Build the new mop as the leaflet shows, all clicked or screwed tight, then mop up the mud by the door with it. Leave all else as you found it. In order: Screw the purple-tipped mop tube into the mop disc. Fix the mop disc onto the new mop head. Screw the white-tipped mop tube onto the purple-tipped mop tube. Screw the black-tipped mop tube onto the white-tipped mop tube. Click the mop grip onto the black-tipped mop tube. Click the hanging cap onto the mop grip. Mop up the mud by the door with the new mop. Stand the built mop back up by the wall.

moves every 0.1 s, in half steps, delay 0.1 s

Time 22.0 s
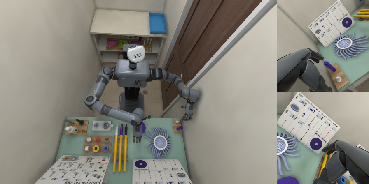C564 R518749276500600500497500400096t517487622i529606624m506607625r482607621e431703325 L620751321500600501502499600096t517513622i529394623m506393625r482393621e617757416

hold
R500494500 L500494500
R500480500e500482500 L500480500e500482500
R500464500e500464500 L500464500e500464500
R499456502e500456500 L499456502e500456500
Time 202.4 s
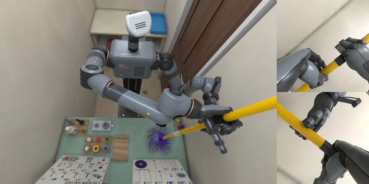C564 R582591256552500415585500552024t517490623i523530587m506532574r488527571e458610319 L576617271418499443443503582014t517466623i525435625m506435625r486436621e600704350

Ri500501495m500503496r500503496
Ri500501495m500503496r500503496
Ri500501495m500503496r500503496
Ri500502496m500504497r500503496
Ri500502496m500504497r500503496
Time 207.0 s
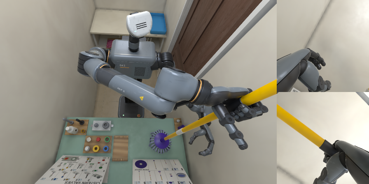C564 R573566260553499415585499553031t517490623i524537569m506539566r487536560e458598327 L587665248426529439447532579044t517484623i526423624m506423625r485423621e592715366

R446498534503496503500 L504578439498496466500
R452498533 L508570440499496464500
R452498533501496502500 L507562444499496464500
R446496534 L506552447501494463500
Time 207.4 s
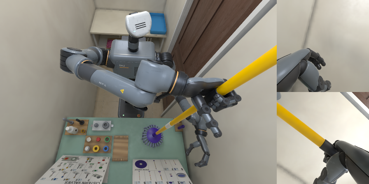C564 R560566267555500417583499555031t517490623i524537569m506539566r487536560e440596329 L589684233439548437457547577044t517484623i526423624m506423625r485423621e594713362

R442496532 L501544448503494463500
R442496532502498501500 L500532452505494464500
R444498533502496501500 L500526458507494464500
R448498532 L501518463509494465500
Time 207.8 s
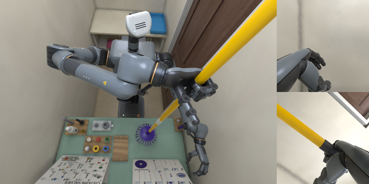C564 R548566274557499418582499557031t517490623i524537569m506539566r487536560e427596333 L590693223457564437468555577044t517484623i526423624m506423625r485423621e594709354

R449498530503496503500 L499510468511494466500
R448496532 L495500475513496464500
R446496534502498501500 L491494483515496465500
R446498534502496501500 L488488492516496467500
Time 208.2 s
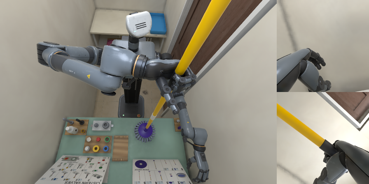C564 R538566279558500419581499558031t517490623i524537569m506539566r487536560e418597337 L590694217475577441479555581044t517484623i526423624m506423625r485423621e594706348

R449498530 L481484500518498470500
R467496519 L475480513520502470500
L469476526523504472500
L463474545527506475500
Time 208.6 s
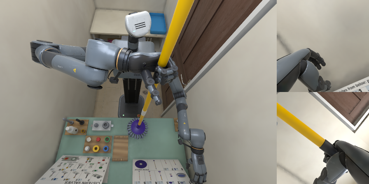C564 R529565284559500420580499559031t517490623i524537569m506539566r487537560e409600341 L585691219497589455492544589044t517484623i526423624m506423625r485423621e597700341

L457472560529508480500
L449476572529512486500
R499498504502500501500 L439476582528514492500
L438478588525516495500
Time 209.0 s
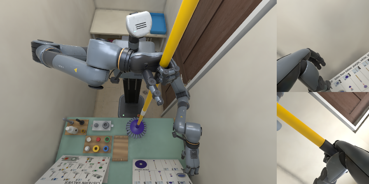C564 R530566284559500420580499559031t517490623i524537569m506539566r487536560e410599341 L575686234505596474503526597044t517484623i526423624m506423625r485423621e599696340

L439482588523516499500
L443486589524516503500
L444486587524516503500
L444486587524516505500
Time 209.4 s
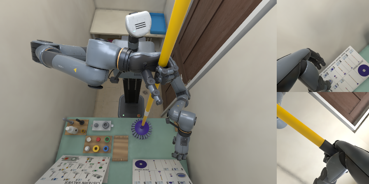C564 R530566284559500420580499559031t517490623i524537569m506539566r487536560e410600341 L563683254503599490515510598044t517484623i526423624m506423625r485423621e600696340

R499498502503500503500 L448486582521516506500e511490499
L465492554513510504500e518486503
R499496504501500502500
hold
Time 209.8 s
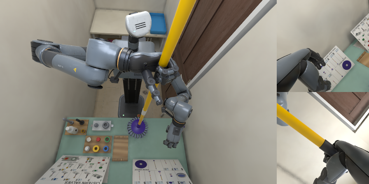C564 R530566285559501420580499559031t517490623i524537569m506539566r487536560e410599342 L555681265501600499521501598044t517484623i526423624m506423625r485423621e601694340

L500500500
hold
hold
hold
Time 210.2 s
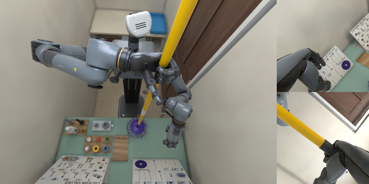C564 R530566284559501420580499559031t517490623i524537569m506539566r487536560e410599342 L555681265500600500521500598044t517484623i526423624m506423625r485423621e601694340

L497498503
hold
hold
hold
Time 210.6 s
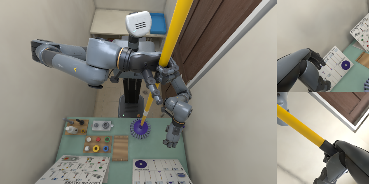C564 R530566284559500420580499559031t517490623i524537569m506539566r487536560e410599342 L555681265500600500521500598044t517484623i526423624m506423625r485423621e601694340

hold
hold
hold
hold
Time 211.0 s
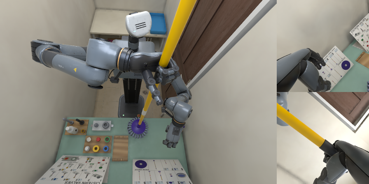C564 R530566284559501420580499559031t517490623i524537569m506539566r487536560e410599342 L555681265500600500521500598044t517484623i526423624m506423625r485423621e601694340

R499498502
hold
hold
hold
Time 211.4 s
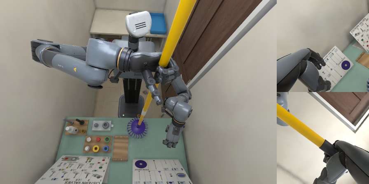C564 R530566284559501420580499559031t517490623i524537569m506539566r487536560e410599342 L555681265500600500521500598044t517484623i526423624m506423625r485423621e601694340

hold
hold
hold
hold
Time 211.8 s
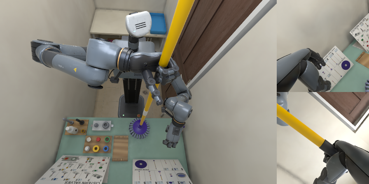C564 R530566284559501420580499559031t517490623i524537569m506539566r487536560e410599342 L555681265500600500521500598044t517484623i526423624m506423625r485423621e601694340

hold
hold
hold
hold
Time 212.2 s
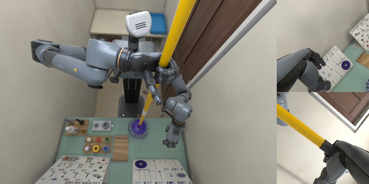C564 R530566284559501420580499559031t517490623i524537569m506539566r487536560e410599342 L555681265500600500521500598044t517484623i526423624m506423625r485423621e601694340

hold
hold
hold
hold
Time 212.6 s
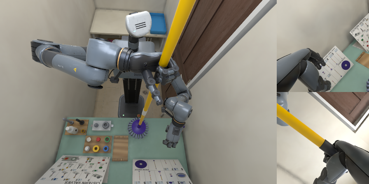C564 R530566284559501420580499559031t517490623i524537569m506539566r487536560e410599342 L555681265500600500521500598044t517484623i526423624m506423625r485423621e601694340

hold
hold
B499500500
B492500498
B480500496
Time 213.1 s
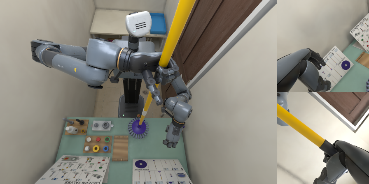C564 R530566284559501420580499559031t517490623i524537569m506539566r487536560e410599343 L555681265500600500522500598044t517484623i526423624m506423625r485423621e601694341

B466500493
B454500491
B445501489
L500490521 B440501487
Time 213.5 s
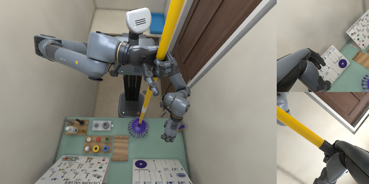C564 R528567293558501419581499558031t517490623i524537569m506539566r487537560e409599356 L553682275500600501523499597044t517484623i526423624m506423625r485423621e600694351

B437501487
B438501489
B442501490
B450500491
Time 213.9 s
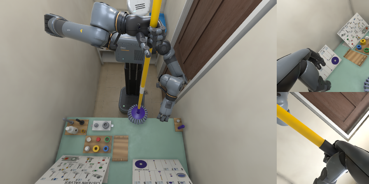C564 R525565324555500416584500555031t517490623i524537569m506539566r487537560e408599387 L549680303500600499527501596044t517484623i526423624m506423625r485423621e599694374

B460500493
B472500494
B485500496
hold
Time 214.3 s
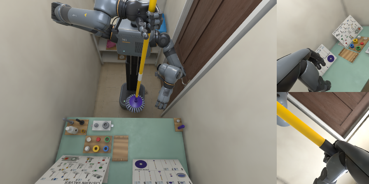C564 R524565343553501415585499553031t517490623i524537569m506539566r487537560e409599408 L548680321500600499529501596044t517484623i526423624m506423625r485423621e599694391

hold
hold
hold
hold
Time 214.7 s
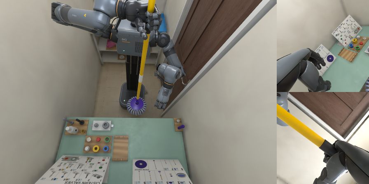C564 R524566339553501415585499553031t517490623i524538569m506539566r487537560e409599408 L547681319500600500529500596044t517484623i526423624m506423625r485423621e599694391

hold
hold
hold
hold
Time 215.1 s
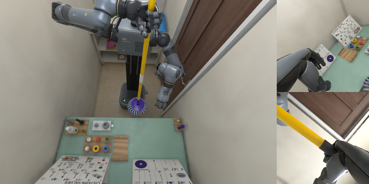C564 R524565342553500415585499553031t517490623i524537569m506539566r487537560e408599408 L547680321500600499529501596044t517484623i526423624m506423625r485423621e599694391

hold
hold
R500500506 L501504504
R500510508e500516500 L500512506e500516500
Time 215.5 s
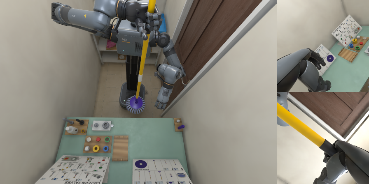C564 R524566340553501415585499553031t517490623i524537569m506539566r487537560e408599408 L547681319500600500529500596044t517484623i526423624m506423625r485423621e599694391

R501524504e500530500 L499524504e499528498
R500536500e502538501 L498536499e499538498
R499544498e499540502 L501546498e501542502
R501552498e495544503 L500554500e502548507
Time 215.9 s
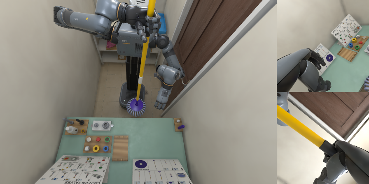C564 R524572341553501415585499553031t517490623i524538569m506539566r487537560e408607407 L547688320500600500529500596044t517484623i526423624m506423625r485423621e599702391

R501546502e498542501 L499546502e501544504
R500538506e499538502 L499540504e500540500
R498536506e501536504 L499538502e500540500
R499536502e501536504 L499538502e501540498
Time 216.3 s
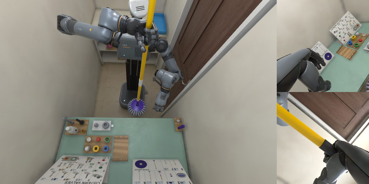C564 R524583341553501415585499553031t517490623i524537569m506539566r487537560e408617407 L547698320500600500529500596044t517484623i526423624m506423625r485423621e599711392

R500538500e501538502 L500538500e501540498
R500540500e501540502 L500540500e500542500
R499542502e499540504 L499542502e500544500
R499538504e501538504 L499540502e500542500
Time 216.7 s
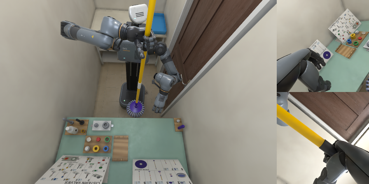C564 R524592341553501415585499553031t517490623i524537569m506539566r487537560e408626407 L547707320500600500529500596044t517484623i526423624m506423625r485423621e599720392

R499536504e501538502 L499538502e500540500
R499538502e501538502 L499540502e500540500
R500540500e501538502 L499540502e500542500
R500540500e501538502 L501542502e500542500
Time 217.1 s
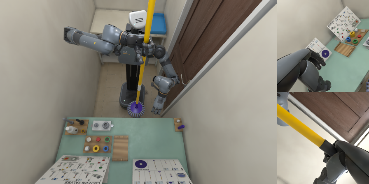C564 R524601341553501415585499553031t517490623i524538569m506539566r487537560e408635407 L547716320500600500529500596044t517484623i526423624m506423625r485423621e599729392

R499538502e501538502 L501540502e500542500
R501538504e501538502 L499538502e501540498
R499536504e501538502 L499538502e499540498
R499536502e501538502 L500538500e499540498
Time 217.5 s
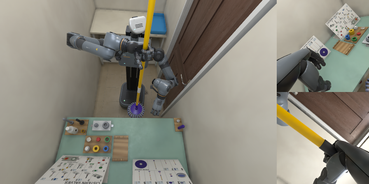C564 R524610341553501415585499553031t517490623i524537569m506539566r487537560e408644407 L547725320500600500529500596044t517484623i526423624m506423625r485423621e599738392

R500532500e503534505 L500534500e499538496
R501522502e505526506 L499524502e498530493
R501510502e503514505 Le499516496
Re501502502
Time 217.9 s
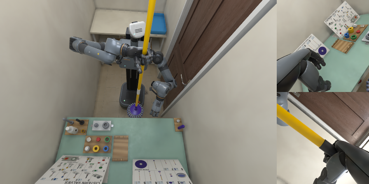C564 R524616341553501415585499553031t517490623i524537569m506539566r487537560e409650408 L547731320500600500529500596044t517484623i526423624m506423625r485423621e599745391

L499500502
hold
hold
hold
